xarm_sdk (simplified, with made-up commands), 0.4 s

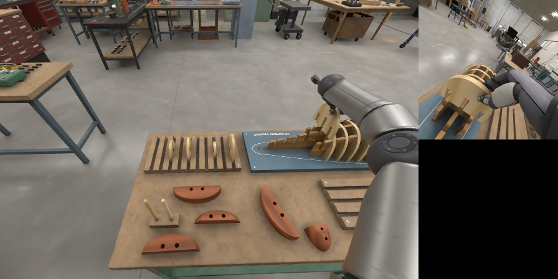R 636 -501 253, 30 -18 -94, -1 -98 18, 7, tips 13 29 105, 21 49 106, 5 49 105, -9 36 47. Base. Camera 132 -5 648, 69 -2 -72, -3 -100 0
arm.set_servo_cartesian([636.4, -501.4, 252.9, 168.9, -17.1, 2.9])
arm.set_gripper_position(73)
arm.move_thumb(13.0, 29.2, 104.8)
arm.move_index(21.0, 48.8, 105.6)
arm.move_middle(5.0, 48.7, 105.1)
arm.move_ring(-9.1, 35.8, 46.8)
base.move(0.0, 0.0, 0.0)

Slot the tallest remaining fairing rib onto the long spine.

arm.set_servo_cartesian([633.9, -504.5, 242.4, 171.2, -19.3, 1.8])
arm.set_gripper_position(0)
arm.move_thumb(15.5, 48.4, 97.7)
arm.move_index(18.4, 39.3, 101.9)
arm.move_middle(4.6, 41.7, 102.0)
arm.move_ring(-9.1, 35.9, 46.7)
base.move(0.0, 0.2, 0.0)
